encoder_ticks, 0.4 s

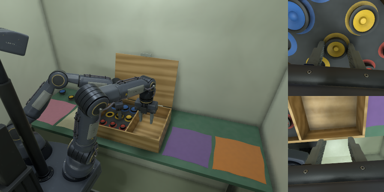R joints -2 -4 -24 98 -20 78 -20, 325 -420 193, 0 0 -100, 1 -100 0, 48. L joints -45 63 4 58 -18 75 0, 447 -193 79, 1 1 -100, -82 -58 -1, 45. Torso joints 392. Base. Camera -415 -674 846, 79 28 -54, 34 -94 0
2026,2002,1769,3168,1815,2935,1821,48,1531,2763,2096,2709,1840,2903,2051,45,392,0,0,2048

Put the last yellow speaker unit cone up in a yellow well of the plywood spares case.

2026,2002,1769,3168,1815,2935,1821,48,1530,2762,2096,2711,1840,2903,2052,60,392,0,0,2048
